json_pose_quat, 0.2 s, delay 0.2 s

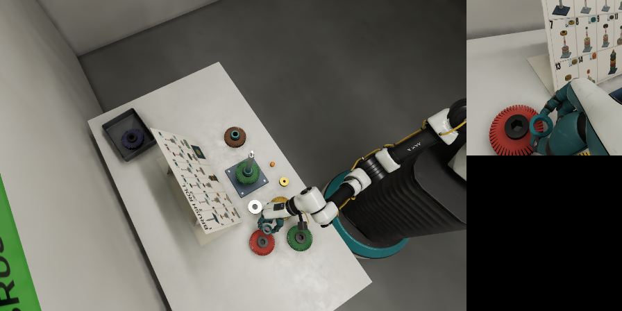R 672 -356 73, 43 27 -86, 53 -85 0, 18, tips 14 23 124, 15 68 126, 7 45 62, -10 43 56, -22 42 51. Base. Camera 870 -367 1145, -26 -26 -93, -74 67 2
{"arm": {"position": [0.672, -0.356, 0.073], "rotation": [0.072, -0.928, -0.267, -0.250], "gripper": 0.018, "thumb": [0.014, 0.023, 0.124], "index": [0.015, 0.068, 0.126], "middle": [0.007, 0.045, 0.062], "ring": [-0.010, 0.043, 0.056], "little": [-0.022, 0.042, 0.051]}, "base": [0.000, 0.000, 0.000]}

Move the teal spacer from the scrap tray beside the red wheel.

{"arm": {"position": [0.695, -0.342, 0.063], "rotation": [0.073, -0.928, -0.266, -0.250], "gripper": 0.003, "thumb": [0.015, 0.037, 0.122], "index": [0.017, 0.055, 0.122], "middle": [0.007, 0.044, 0.063], "ring": [-0.010, 0.043, 0.055]}}
